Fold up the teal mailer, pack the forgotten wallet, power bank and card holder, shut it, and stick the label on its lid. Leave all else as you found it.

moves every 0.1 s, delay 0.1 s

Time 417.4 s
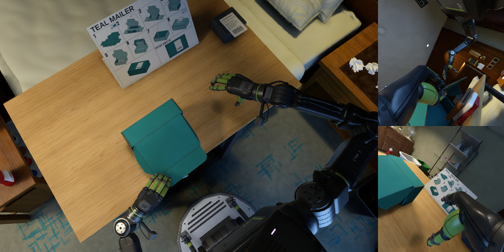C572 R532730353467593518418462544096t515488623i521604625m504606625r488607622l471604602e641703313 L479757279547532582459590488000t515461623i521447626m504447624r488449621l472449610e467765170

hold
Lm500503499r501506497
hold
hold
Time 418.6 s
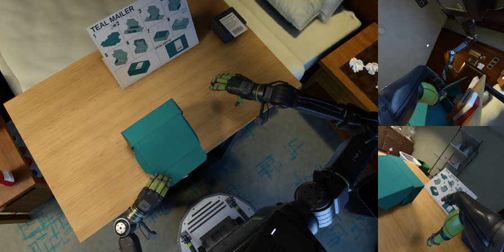C572 R532730353467593518418462544096t515488623i521604625m504606625r488607622l471604602e641703313 L479757279547532582459590488000t515461623i521447626m504447624r488450621l472449610e467765170

hold
hold
Lt502475489i498520490m501502499
hold
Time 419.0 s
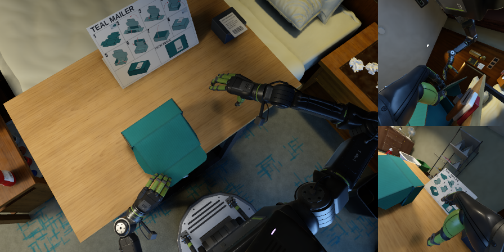C572 R532730353467593518418462544096t515488623i521604625m504606625r488607622l471604602e641703313 L479757279547532582459590488000t515461623i521447626m504447624r488450621l472449610e467765170

hold
hold
hold
hold
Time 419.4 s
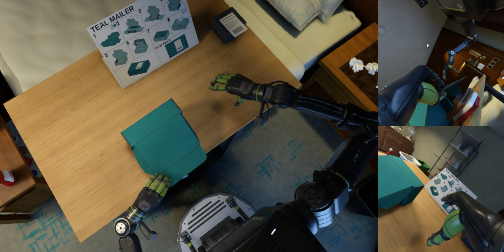C572 R532730353467593518418462544096t515488623i521604625m504606625r488607622l471604602e641703313 L479757279547532582459590488000t514461623i520447625m505447624r488450621l472449610e467765170

hold
hold
hold
hold
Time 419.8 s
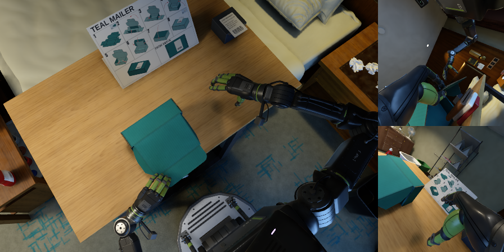C572 R532730353467593518418462544096t515488623i521604625m504606625r488607622l471604602e641703313 L479757279547532582459590488000t514461623i520447625m505447624r488450621l472449610e467765170

hold
hold
hold
hold
